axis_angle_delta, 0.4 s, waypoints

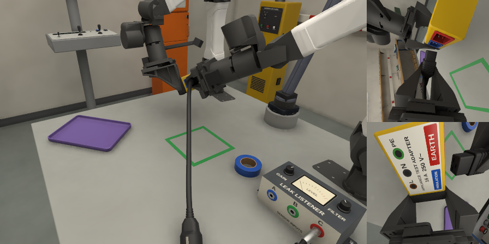R 283 -164 952, -7 46 -89, 46 80 38, 64. L 285 -80 1001, 56 -67 -48, -28 39 -88, 25. Camera 578 476 1232, -38 -78 -50, -91 42 2

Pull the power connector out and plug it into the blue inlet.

right gripper: 5.4
left position: -0.5 -1.4 -0.5; rotation: 0.15 0.54 -0.83 1.0; gripper: 1.5
